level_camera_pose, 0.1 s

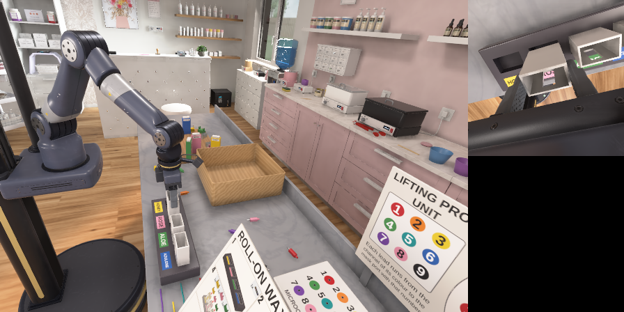R -167 509 640, 0 100 1, 35 1 -94, 57. Base. Camera 645, 3 47 88, 100 -7 0
R458627410500600501535501406057 B500500500

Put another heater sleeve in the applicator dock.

R458628410500600501535501406046
